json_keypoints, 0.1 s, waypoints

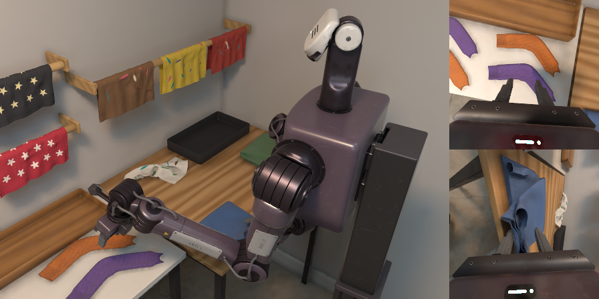R 263 -61 847, 80 -10 -59, 59 -7 81, 44. L 536 297 961, 42 0 -91, 0 -100 0, 46. Base. Camera -166 885 1822, 42 -73 -54, -86 -51 3
{"right": {"points": [166.9, -49.3, 918.1, 244.1, -59.0, 821.3, 281.8, -63.5, 873.2]}, "left": {"points": [485.5, 297.1, 1069.6, 536.0, 263.8, 960.9, 536.3, 330.0, 960.9]}, "base": [0.0, 0.0, 0.000]}

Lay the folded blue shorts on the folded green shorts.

{"right": {"points": [167.7, -49.5, 943.7, 236.1, -57.9, 840.4, 278.2, -63.1, 888.6]}, "left": {"points": [485.4, 297.7, 1070.0, 536.0, 264.0, 961.4, 536.3, 330.1, 961.2]}, "base": [0.6, -0.2, 0.001]}
